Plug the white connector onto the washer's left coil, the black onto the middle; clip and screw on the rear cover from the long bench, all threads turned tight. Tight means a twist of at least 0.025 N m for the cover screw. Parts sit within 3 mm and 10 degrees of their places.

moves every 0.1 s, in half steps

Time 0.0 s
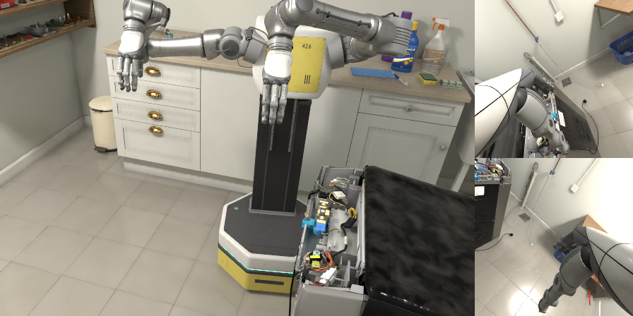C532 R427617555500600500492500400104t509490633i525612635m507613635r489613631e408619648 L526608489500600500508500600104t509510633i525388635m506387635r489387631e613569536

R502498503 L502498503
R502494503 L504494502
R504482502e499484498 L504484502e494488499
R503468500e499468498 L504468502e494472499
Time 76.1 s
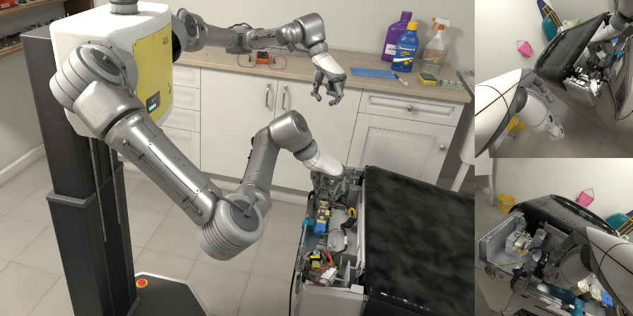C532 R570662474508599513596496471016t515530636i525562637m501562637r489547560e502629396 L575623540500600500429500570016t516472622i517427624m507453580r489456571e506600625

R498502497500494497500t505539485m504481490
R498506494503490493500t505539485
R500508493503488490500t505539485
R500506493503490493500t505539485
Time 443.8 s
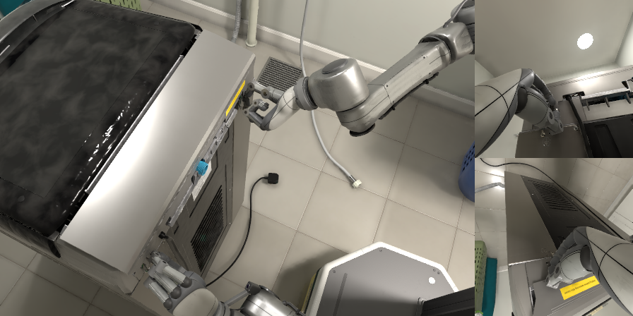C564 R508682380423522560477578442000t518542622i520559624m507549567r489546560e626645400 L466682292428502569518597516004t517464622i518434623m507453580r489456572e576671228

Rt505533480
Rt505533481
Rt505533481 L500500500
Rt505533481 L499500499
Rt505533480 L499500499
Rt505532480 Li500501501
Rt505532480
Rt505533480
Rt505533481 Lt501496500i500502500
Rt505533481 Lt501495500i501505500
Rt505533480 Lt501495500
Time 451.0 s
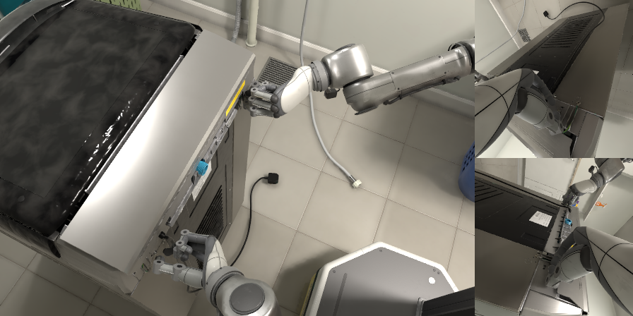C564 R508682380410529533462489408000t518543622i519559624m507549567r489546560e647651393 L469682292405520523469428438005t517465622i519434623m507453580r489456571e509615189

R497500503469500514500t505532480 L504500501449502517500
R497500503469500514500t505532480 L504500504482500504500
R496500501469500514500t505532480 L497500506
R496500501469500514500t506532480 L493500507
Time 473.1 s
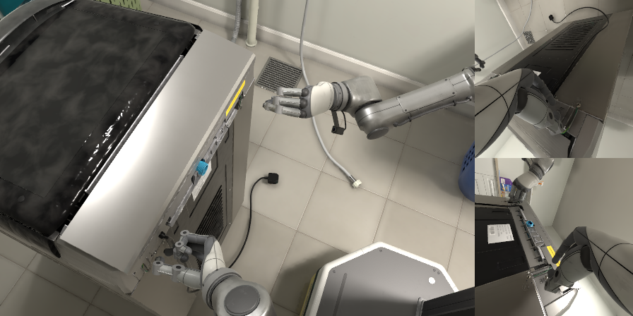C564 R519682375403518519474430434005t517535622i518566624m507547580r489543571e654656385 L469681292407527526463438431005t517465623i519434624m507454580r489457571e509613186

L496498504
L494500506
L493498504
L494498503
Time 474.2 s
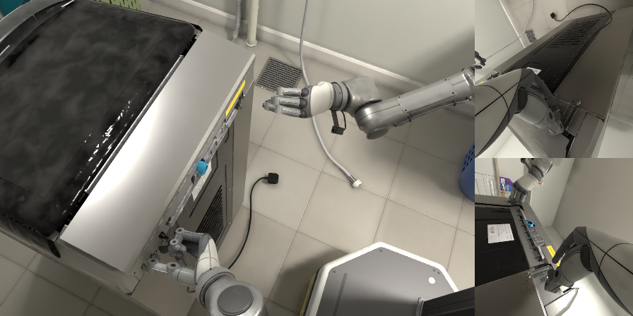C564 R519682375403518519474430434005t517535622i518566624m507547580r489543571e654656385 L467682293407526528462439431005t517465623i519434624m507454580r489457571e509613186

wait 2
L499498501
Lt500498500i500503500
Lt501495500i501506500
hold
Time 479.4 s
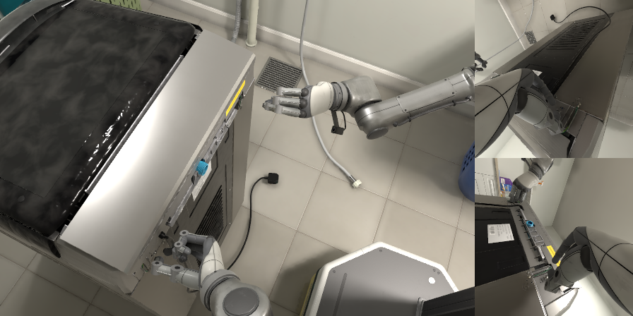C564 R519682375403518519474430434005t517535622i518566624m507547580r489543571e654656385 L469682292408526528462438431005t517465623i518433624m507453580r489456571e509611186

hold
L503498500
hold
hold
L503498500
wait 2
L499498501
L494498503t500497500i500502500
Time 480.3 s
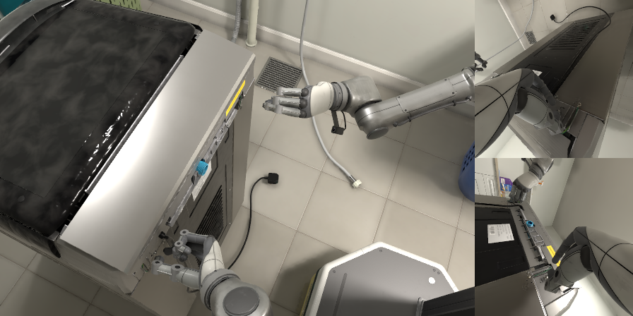C564 R519682375403518519474430434005t517535622i518566624m507547580r489543571e654656385 L469682292408526528462438431005t517465623i518433624m507453580r489456571e508612186

L494498503t501494500i501506500
hold
Lt501494500i501506500
Lt501494500i500506500
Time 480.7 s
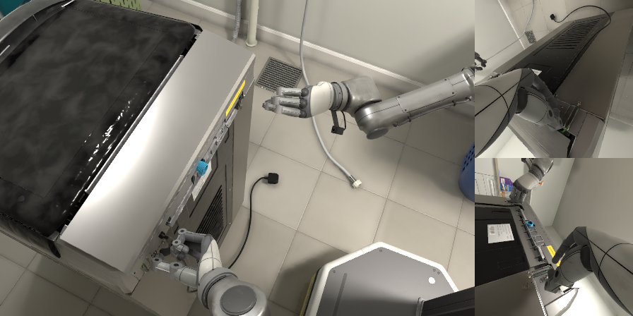C564 R519682376403518519474430434005t517535622i518566624m507547580r489543571e654656385 L468681293408526528462438431000t518458623i519440624m507453580r489456571e508612187

Li500506500
Lt500497499i500503499
L500498500t501493497i501507496m500500498r500500498
L497498503t501496499i501504498m500500497r500500497
L494498503t501495499i501504498m500500496r500500497
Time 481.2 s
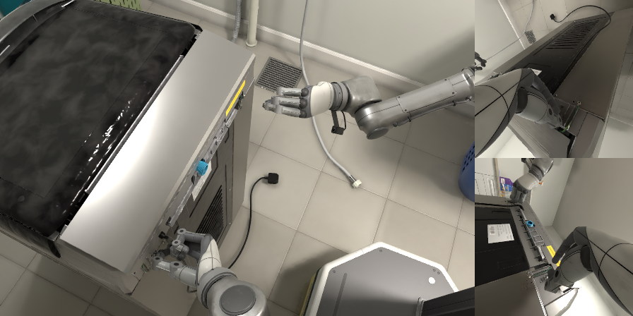C564 R519682375403518519474430434005t517535622i518566624m507547580r489543571e654656385 L467681293408526528462438431000t519455623i519443624m507453579r489456569e508611187

L494498503m500500497r500499497
Lt501495498i501505497m500500497
Li501506497
Lt501494498i501507497r500500499
Lm500500499
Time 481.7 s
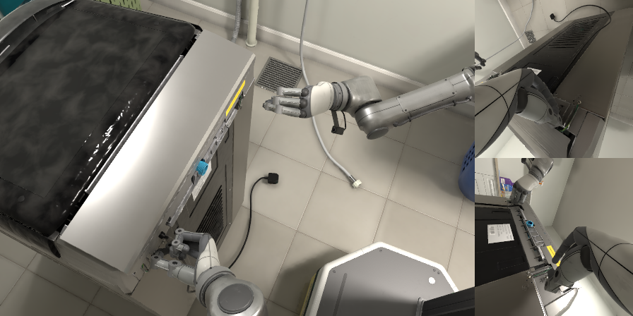C564 R519682375403518519474430434005t517535622i518566624m507547580r489543571e654656385 L467681293408526528462438431000t519454622i520442624m507453575r489455566e508611187

R500498500506500497500 Li501506497
R497494500530500485500 Lt500498499i500503498m500500501r500500501
R493492499557500472500 Lt499505500i499496499m500500502r500501504
R493492499572500465500 Lt498510500i499492499m500499504r500501505
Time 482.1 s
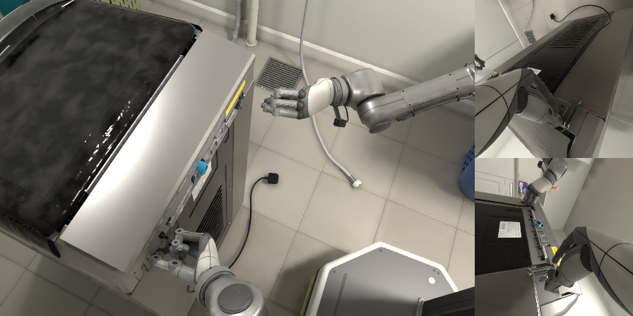C564 R518682376406523523468448421005t517535622i518566624m507547580r489543571e656654387 L467681293408526528462438431000t519454622i519441624m507453575r489456567e508611187

R493494499576500463500 Lt498510501r500501504
R490496499576500463500 Lt498510501m500500502
R490498499576500463500 L501500499t499504501m500500502r500500501
R490500499575500462500e453484532
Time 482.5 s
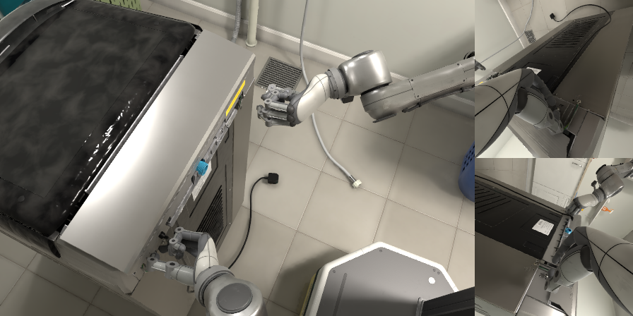C564 R516682376413529539462508408005t517535622i518566624m507547580r489543571e654652391 L467681293408526528462438431005t517464622i519435623m507452578r489457571e508611187

R490500501575500462500e438484534 L500498500t500499500i500501500m500501502
R490500501575500462500 Lt501495500i501504500
R492500500575502462500
R492502500575502462500 Li500504500
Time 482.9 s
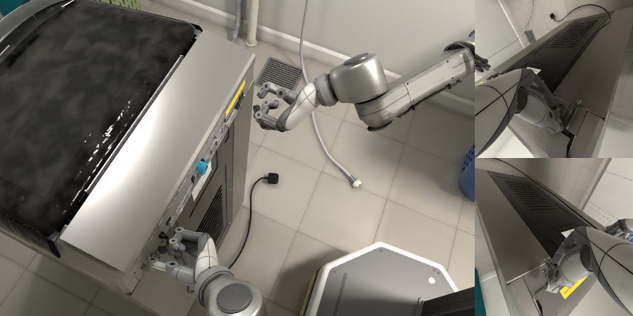C564 R514682377420525555471564429005t517535622i518566624m507547580r489543571e640649397 L466681293407526527462438431000t518461622i519437623m507453580r489457571e508611188

R490504499575502462500 Lt501496500i500504500
R490504501575502462500 Lt501496500i500504500
R490504501575502462500e401506474 Li500504500
R490506501575502462500 Lt500501500i500504500
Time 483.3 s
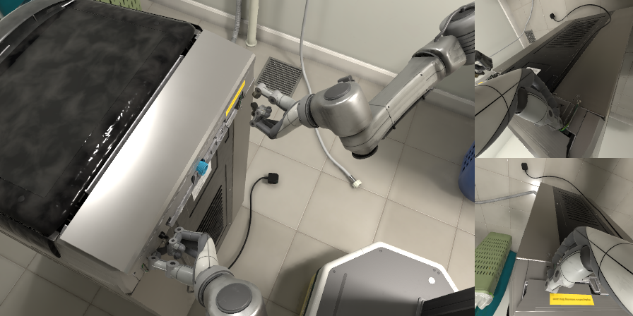C564 R512682378425511565493597476005t517535622i518566624m507547580r489543571e620648395 L466681293408526527462438431000t518458622i519441624m507453580r489457571e508611187

R493506501575502462500 L501500501499500501500t501489495i502510494m500500498r500500499
R496506501575502462500 L500500503487500507500t502486494i503513492m500500497r500500497
R499506501571502463500 L500500503474500514500t501486495i502511494m500500497
R499506501545502478500 L499500504466500517500t501486494i501512493m500500497r500500497
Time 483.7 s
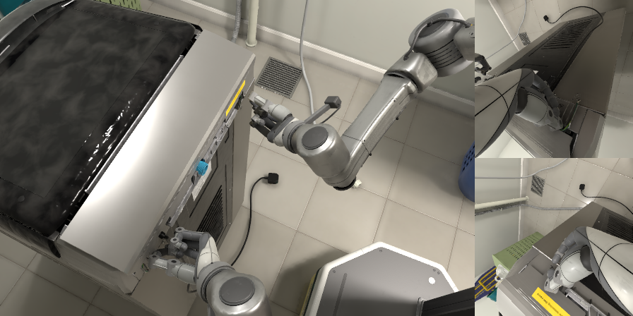C564 R511682379426494567519594530005t517535622i518566624m507547580r489543571e604649389 L467681293406524526465431437000t518459622i522442624m507453578r489457569e505609191

R497504503517502492500 L497502503465498515500t502485494m500500497r500499497e467470561
R496502504 L497500503465498515500t502484493i503513492
R494500503 L497500503465500518500t502483493i503514492m500499498r500499498
R494500503 L497500503465500518500t502483493m500499498
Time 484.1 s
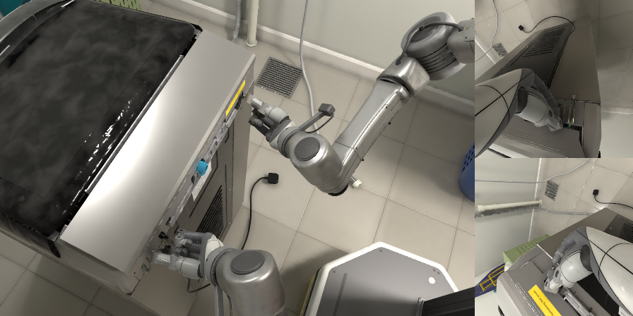C564 R510682379426491567522590537005t517535622i518566624m507547580r489543571e601649387 L467682293404518520475413457000t518459622i519442624m507453575r489456566e500604203

R494500503 L497500503466498517500t502482493i503515491
R494500503 L497500503465498515500t502482492i503516490r500500499
R496500501 L496502501463500517500t502481491i503517489
R497498503 L497502500465500518500t502481491i503518489m500500499e493494564
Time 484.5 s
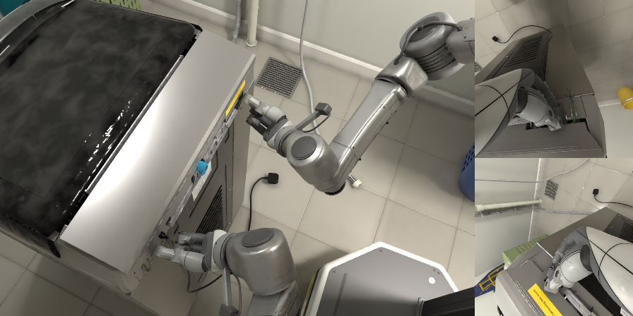C564 R508682380426491567522590536005t517535622i518566624m507547580r489543571e600648387 L467682294402511516485403480000t518458622i521442624m507452573r489455565e497603215

R497498503 L496502499466498517500t503480490i503518488
L496502499466498517500t503479490i503519488r500499499
R499500499 L496500499467498515500t503478489i504519487m500500499
L496500499479498510500t503477489i504520487
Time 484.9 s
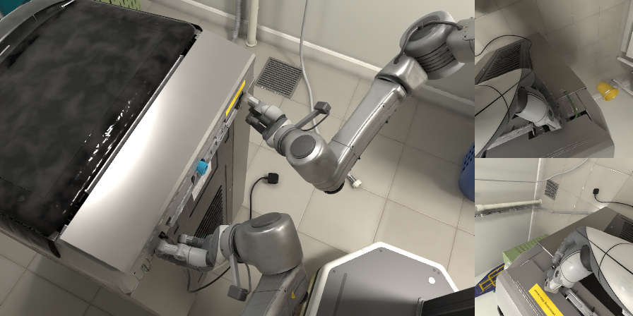C564 R508682380426491567522591536005t517535622i518566624m507547580r489543571e600648387 L467682294401503514497400504000t518458622i519442624m507452572r489455564e497604226

L496498499t503477488i505521486r500500499
L496498499499500501500t503476488
Lt503476487i505522485m500500499
Lt502481491i504517489
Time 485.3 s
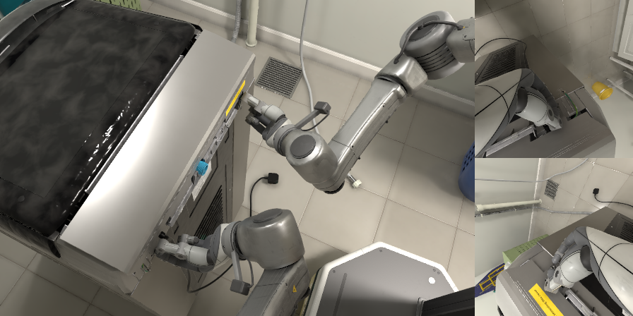C564 R508682380426491567522591536005t517535622i518566624m507547580r489543571e600648387 L467682294401502513499400508000t518458622i519442624m507452571r489455563e497604228

R497500497 L497498497t501493498i501506497
R494500497t500502500i500498500 L499498496t500501500i500499500m500500501
Rt501505500i501495500 L501498496m500500501
Rt501504500 L504498493t500502500i500499500
Ri501495500 L510500493t500502500i500498500
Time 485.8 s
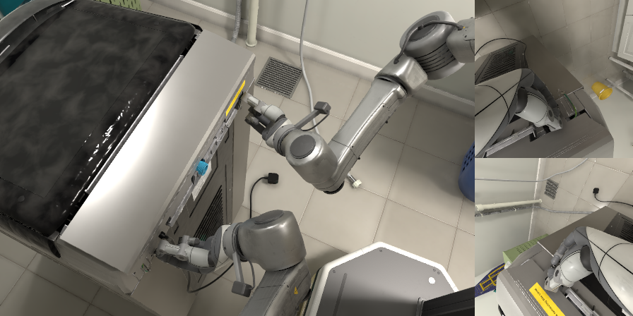C564 R508682380426491567522591536001t517537622i519562624m507547580r489543571e600648387 L467682293401502513499400508000t518459623i519441624m507452572r489455563e497604227

R496502499t501504500i501495500 L513500493506500497500t499504500i499495500m500500502r500501504
Ri500495500 L510498496533500485500t499505500i499494500m499499504r500501506
R496502499497502500500i500500499 L506494497561500471500r500501506
R494498497486502506500t501505500 L501492493578500462500m499499504r500501504
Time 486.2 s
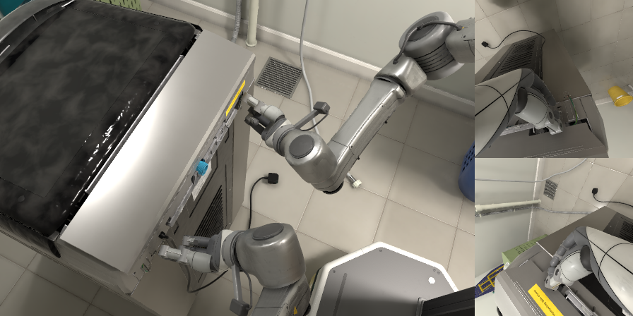C564 R507683380427492567522591534000t518541622i520558623m507548580r489543571e600648387 L469682293402512515485403479004t517464623i518434624m507452575r489456569e497604217

R494494497475500511500t500500501i500499500 L500492492584502462500r500501503e524506366
R496494499467500515500t501511496i502487494m500499498r500500499 L500492494584502462500m500500502
R496496501466500517500t502522489i505476485m500500496r500500497 L500494497575504465500m500500502r500500501
R496494504465500518500t504531482i507469476 L499496496548504478500
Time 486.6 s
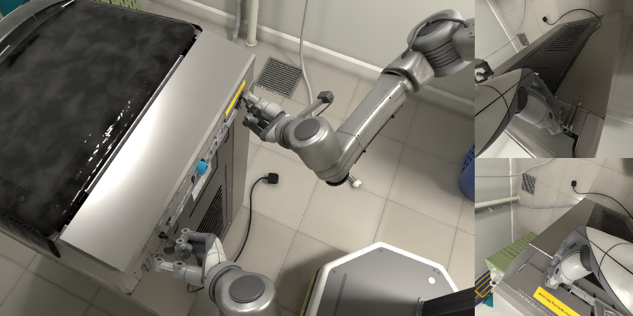C564 R507682379427500568512599512000t518542622i519558623m507547577r489543569e604649389 L469682292407526525464435433005t517464623i518434624m507452578r489457571e505608191

R496494504465500518500t504531482i507470477m500500497r500500497 Lm500500502
R496494504465500518500t504531482m500500497r500500497 L494498503m500501501
R497496506465500518500t504531482m500500497r500500497 L491498506m500501501
R497496506466500517500t504531482i507469476m500500497r500501497 L491498506m500501501
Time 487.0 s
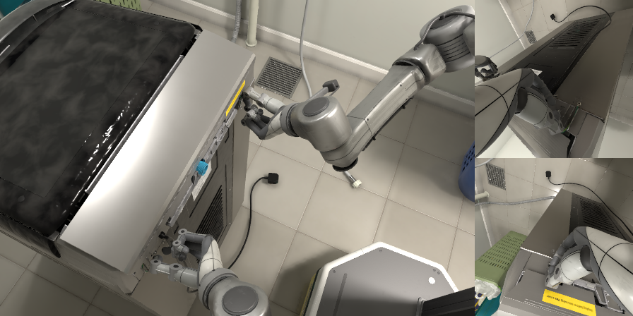C564 R507682379427509567500599486000t518542622i520558623m507548574r489543565e611649392 L468681292408526527462438431004t517464623i518434624m507453579r489457571e507610187

R497496506466500517500t504531482m500500497r500501497 L493500504
R497496506465500518500t504531482m500500497r500501497 L496500504m500500501
R499496507467500518500t504531482m500500497r500501497 L497498503
R497496508480500511500t503527484i506473479m500500497
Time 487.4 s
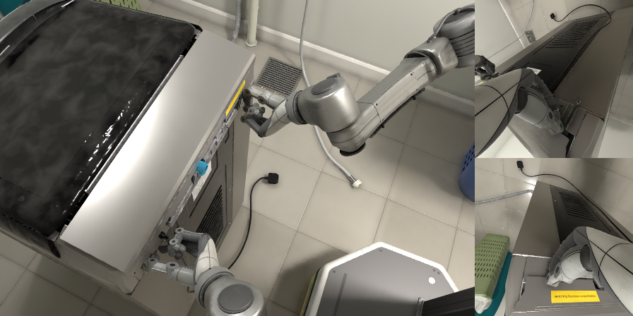C564 R507682379425516565488593464000t519546620i520555621m507548570r489545562e619649395 L467682293408526527462438431004t517464622i518434624m507453580r489457571e507610188

Rt503527485i506473480m500501498r500501498
R497498506t503527485m500501498r500502499
Rt503527485
Rt503527485r500501500
Rt503527485
Rt504522488i505477484m500501498r500501498 L501500501
Rt503516492i504482489m500501497 L503500503
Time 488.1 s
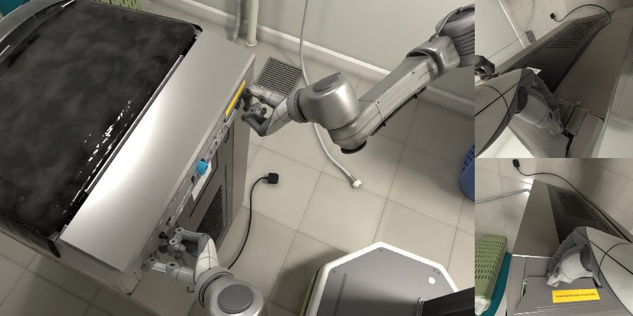C564 R507682379425516564488592463000t519545620i520555621m507549566r489547559e620649395 L467682293408526527462438431004t517464622i518434624m507453580r489457571e507610188

Rt502510495i503488493r500501498
Rt501504498i502493497m500501497r500501498
Rt500498500i501500500r500501498
Rt499495502i500504502m500500501r500501500
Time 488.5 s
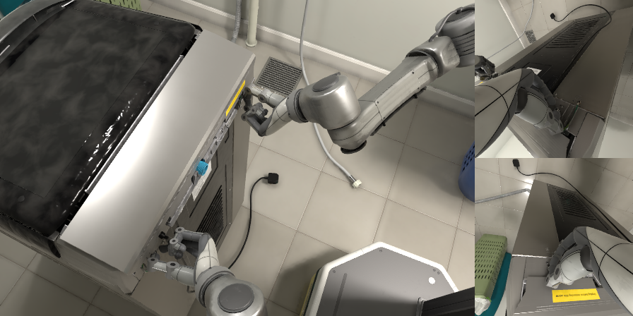C564 R507682379425516564488592463000t519542620i521555621m507550563r489547558e620649395 L467682293408526527462438431004t517464622i518434624m507453580r489457571e507610188

R499498507493500504500t499494502i499505503m499497517r500496514 L500498500
R500498506479500510500t499497502i499504503 L499498501
R500498506467500515500i499503503r500497511 Lt501496500i501504500
R499498507465500518500t500500501i499502503 Lt501495500i501505500
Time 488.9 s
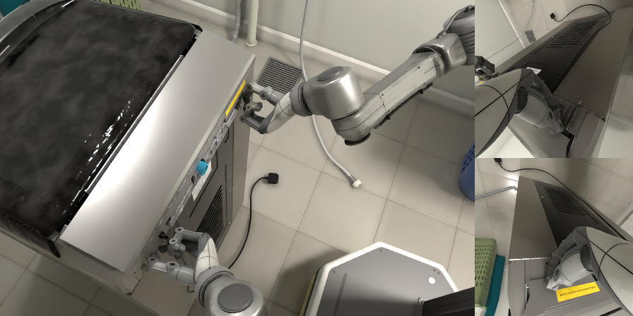C564 R507682379424521562481584448000t518540621i521556622m507547580r489543571e624648396 L467682293407526527462438431002t518462622i519435624m507453580r489457571e507610188

R499498507466500517500t500501501i499501502 Li501505500
R499498507466498517500t500502501 Lt501495500i500505500
R497496508465498518500t500498500i499504501 L500500500t501495500i500505500
R497498508465500518500t501503499i500499500m500500499r500500499 Lt500500501i500505500
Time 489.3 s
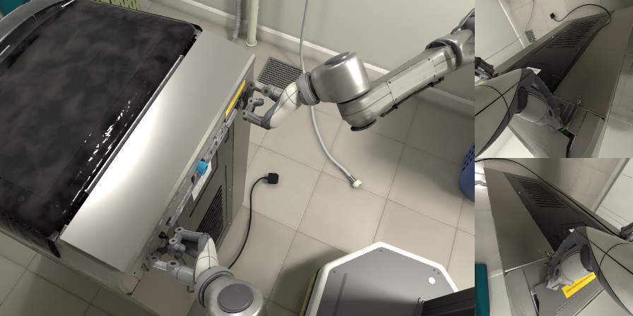C564 R507682379421526555472565429000t518540621i520557622m507547580r489543571e632648397 L467681293407526528462438431000t518458623i519441624m507453580r489457571e507610188

R496498507466500517500m500500498r500500498 L499500501493500504500t501494498i501506497
R497498506466500517500i500497499m500500497 L497502503480500511500t502482491i504517489m500500497r500500497
R499500507465500518500t500503500i500496498r500500498 L497502506470500515500t502479489i504518487
R499500507465500518500t500503500 L497502506465498515500t503477489i505520487m500500496r500500497
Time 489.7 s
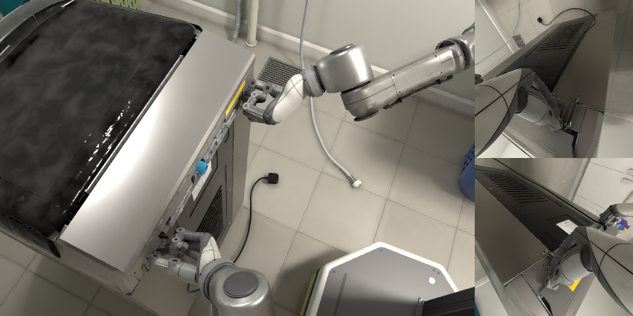C564 R507681380417529548466542416000t518540621i520557623m507547578r489543569e638649396 L467682293406523524467426441000t518458622i519442624m507453578r489457569e503607194

R499502507466500517500t500503500m500500499 L496502504465498515500t503477489m500500497r500500497
R497502506466500517500t500503500 L497502503463500517500t503476488i505521486m500500497r500500497e474474565
R497502506466500517500 L496502501463500517500t503475488m500500497r500500497
R497502506466500517500 L496502501466498517500t503475487i505522485m500500497r500499497
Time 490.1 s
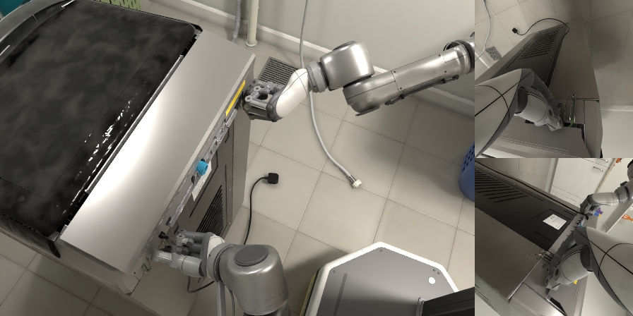C564 R507681380414530541462516409000t518540621i520557623m507547577r489543568e643651394 L467682294403517519477410462000t518458623i519442624m507453574r489457565e498602206

R497502506463500517500 L496502501466498517500t503474487i505523484m500500497
R497502506465500518500 L494502500463500517500t503474486m500499497
R497502506466500517500 L494502500463500517500t503473486i505524483r500499499
R496502504466500517500 L494502500465498518500t504473485r500499499
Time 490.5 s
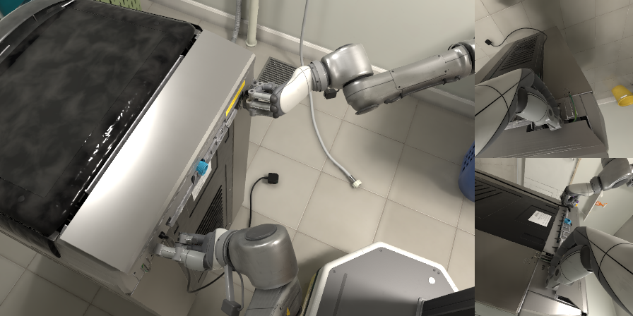C564 R507681380410529533462488408000t518540621i520557623m507547577r489543568e646651393 L467682294402509515488402486000t518458623i519442624m507452570r489455563e496601218

R496502504466500517500 L493502499465498518500t504472485i506525482m500500499
R496504504466500517500 L494502497465498518500t504472484i506526481r500499499e500498562
R497502503473500513500 L494502497473498513500t504471484
R496502501484500507500 L494500497486498506500t504470483i507527480m500500499
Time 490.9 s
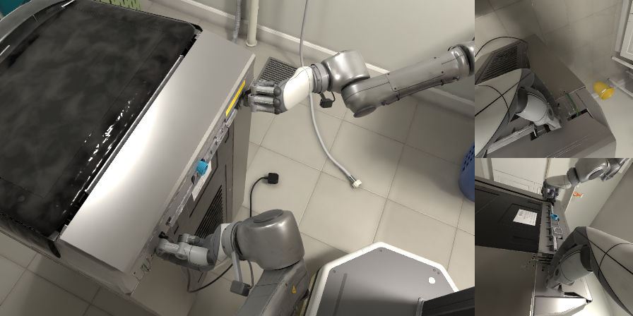C564 R508681380407526527465465413000t518540621i520558623m507547577r489543568e646651393 L467682294401502513498400507000t518457623i519442624m507452570r489454562e496602229

L493498496496500501500t504470482i507527479r500500499
L493498496499500501500t504469482i507528479
Lt504469481i507528478
Lt504468480i507529477
Rt500501500i501497499 Lt502483492i504516490
R497502500t500499500i500499500 L496500496t500501500i500501500
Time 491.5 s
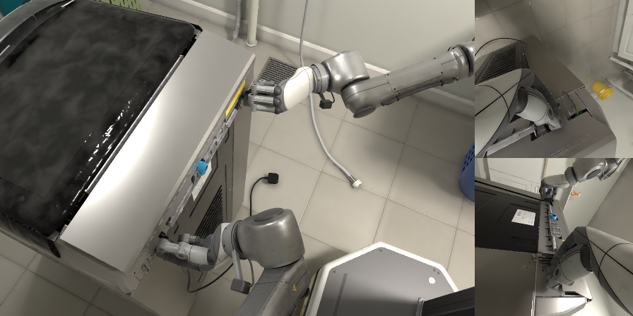C564 R508681380407526527465464414000t518540621i520557623m507547577r489543568e646651393 L467682294401502513499400508000t518457623i519442624m507452569r489454561e496602230

R499502499i500501500 L499500493i500499500
R503502497t500499500 L500498492t500501500
R507500496t500498500i500502500 L504498493t500501500i500498500
R513496493i500502500 L507498496t500501500i500498500
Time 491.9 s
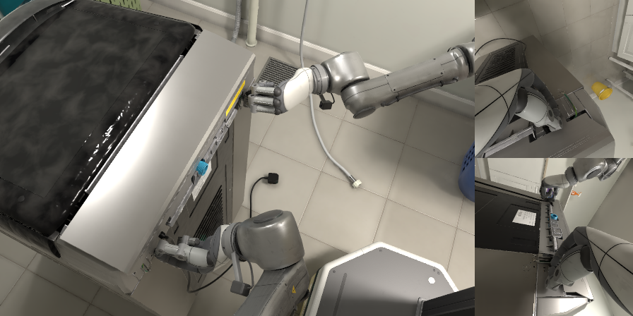C564 R508682380407526527465464414000t518539621i520558623m507547577r489543568e647652392 L467682293401502513499400508000t518459623i519441624m507452569r489454561e496602229

R513496490520500492500t499496500i499506500m500500501r500500501 L511498494t499505500i499495500m500500501r500500501
R509498489551500475500t500497501i499506501m500500502r500500502 L513496493t499506500i499494500m500501505r500502505
R503498489574500463500i499505501 L516498490m500501508r500502507
R500496492582500461500m500500502r500500502e473498507 L517500489t500502500r500502507
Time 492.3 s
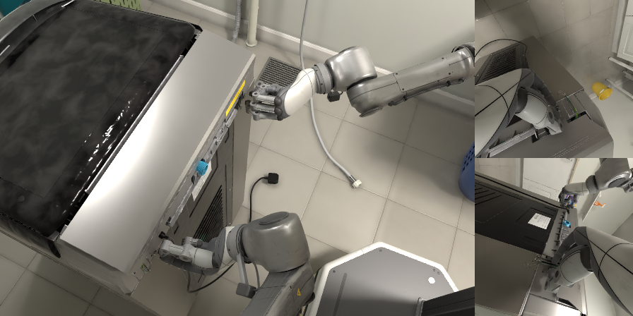C564 R510682379412530536462498407004t517536622i519565623m507547579r489543570e648651392 L469682292401502513499400508004t517464623i518435624m507453573r489456566e496602229

R499498493584500459500 L521500487m500500505r500501505
R499500493584500459500m500500501 L528500486r500500503
R499502496584502459500 L533498485m500500502
R500502494584502459500 L534498483m500500502
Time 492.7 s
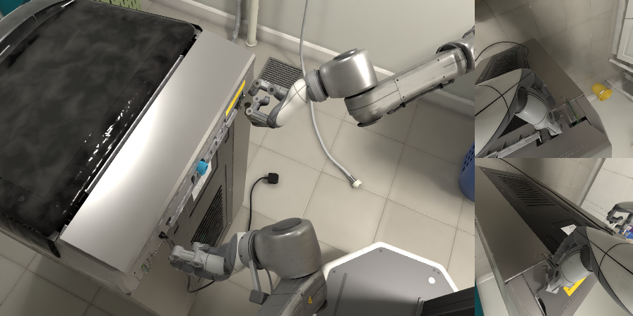C564 R509682379420526554471562427005t517535622i519565624m507547580r489543571e637650395 L475682290401502513499400508005t517465623i518434624m507453578r489457571e497604227

R500502494582502458500 L526498486
R500502497582502458500e401500486 L514500492
R500504497582502458500
R501506496582502458500
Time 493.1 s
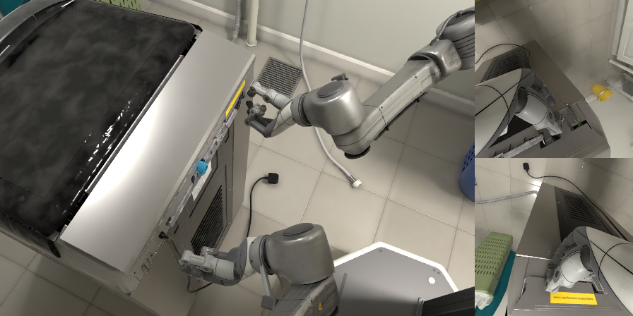C564 R510682379425511566495597477005t517535622i519565624m507547580r489543571e618650393 L478682288401502513499400508005t517465623i518434624m507453580r489456571e497605227

R500506497584502459500
R501508499584502459500
R501506499564502468500
R501502499531502483500
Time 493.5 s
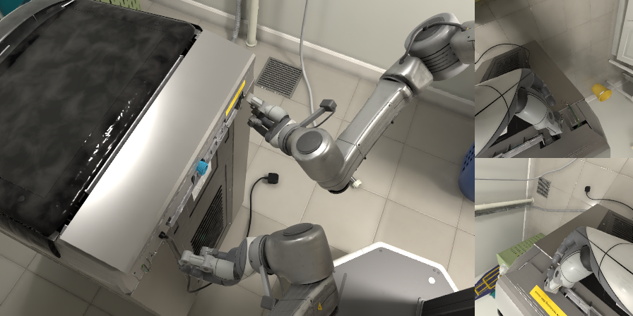C564 R510682379426493567521592533005t517535622i519565624m507547580r489543571e603649387 L478682288401502513499400508005t517465623i518434624m507453580r489456571e497605227

R499500501
R496502504
R493500504
R493500501500500500500
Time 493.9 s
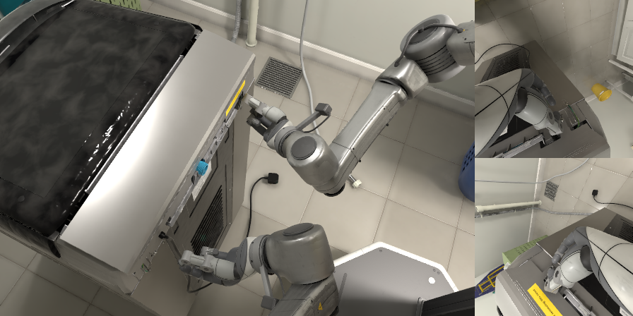C564 R508682379426492567523591536005t517535622i519565624m507547580r489543571e601649386 L478682288401502513499400508005t517465623i518434624m507453580r489456571e497605227

hold
R500498500
hold
hold
hold
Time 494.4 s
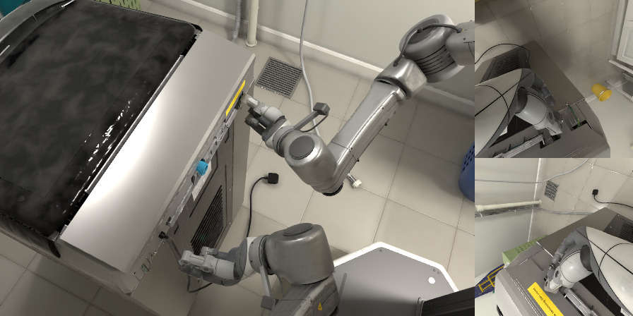C564 R508682379426492567523590536005t517535622i519565624m507547580r489543571e600649386 L478682288401502513499400508005t517465623i518434624m507453580r489456571e497605227

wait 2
L501498499
R504498499
hold
L501498499
hold
R500498500
R499498501
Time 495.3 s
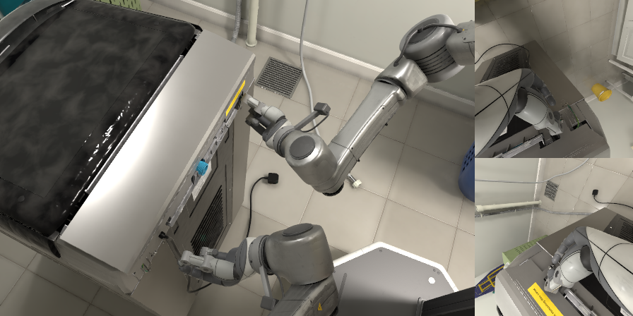C564 R508682379426492567523590536005t517535622i519565624m507547580r489543571e601649386 L478682288401502513499400508005t517465623i518434624m507453580r489456571e497605226

R499498501500500503500
R500498503
R500498503
Rt500500501
